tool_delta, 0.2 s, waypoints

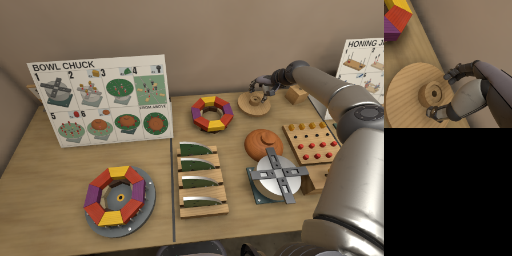R 271 535 549, 0 100 0, -47 0 88, 54, tips 13 6 104, 20 72 105, 5 73 105, -8 34 56. Base. Head -6 54. Camera 1450, 0 81 58, 100 0 0

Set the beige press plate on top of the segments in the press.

R501501521500500500492t500505500i500495500m500495500r500500500 B500500500 E500500
